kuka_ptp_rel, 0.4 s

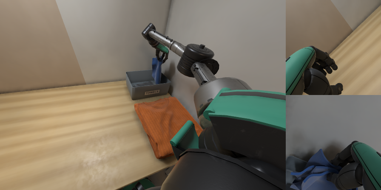R joints 105 54 -91 45 45 -104 104, 529 -646 255, 5 -16 -99, -49 -87 11, 4, tips 13 36 125, 21 55 127, 1 56 127, -12 49 121, -28 49 110. L joints 66 75 -60 101 105 -34 -28, 574 268 181, 30 -23 -93, -71 60 -38, 30, tips 15 -24 124, 21 -70 125, 4 -70 125, -13 -70 121, -28 -72 109. Torso joints 246. Base. Head -43 35. Camera 118 -60 507, 52 -55 -65, -68 -73 8

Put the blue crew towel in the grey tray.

R: PTP_REL {A1 -2.44, A2 0.56, A3 -0.35, A4 -0.75, A5 -0.82, A6 2.02, A7 1.03}
R: GRIP(0.0)
